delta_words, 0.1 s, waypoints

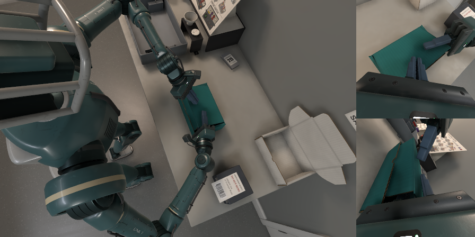R 155 780 304, 3 21 98, 32 -93 19, 26. L 122 749 361, 58 76 -31, -48 0 -88, 3. Base. Camera 1682, 6 94 35, 100 -7 0

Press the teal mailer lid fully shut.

R up 4 near 15 tipaway 0 close 1 L left 1 down 1 tipaway 0 open 4 B500500500
